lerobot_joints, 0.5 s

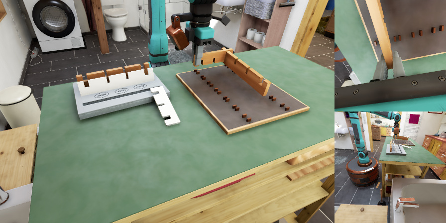R joints -20 -6 108 0 77 85, 559 179 938, 0 0 -100, 91 42 0, 12. Base. Camera 1261 112 1253, -79 -4 -62, -5 100 0
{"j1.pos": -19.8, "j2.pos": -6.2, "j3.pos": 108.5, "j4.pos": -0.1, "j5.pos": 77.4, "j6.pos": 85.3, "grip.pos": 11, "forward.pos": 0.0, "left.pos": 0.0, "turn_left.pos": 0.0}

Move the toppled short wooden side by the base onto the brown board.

{"j1.pos": -19.7, "j2.pos": -6.9, "j3.pos": 111.7, "j4.pos": 0.4, "j5.pos": 72.0, "j6.pos": 85.0, "grip.pos": 0, "forward.pos": 0.0, "left.pos": 0.1, "turn_left.pos": 0.0}
